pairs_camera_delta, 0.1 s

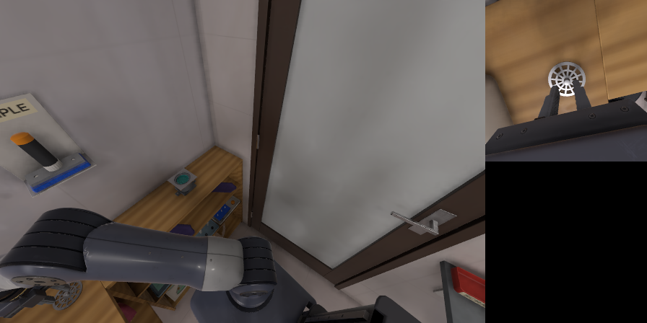R -584 417 510, 0 72 70, 60 -56 57, 28. Base. Camera 700, 0 -72 -70

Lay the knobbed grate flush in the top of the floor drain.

position x=+0 y=+10 z=+11 | base forward=+0 left=+0 turn_left=+0.0
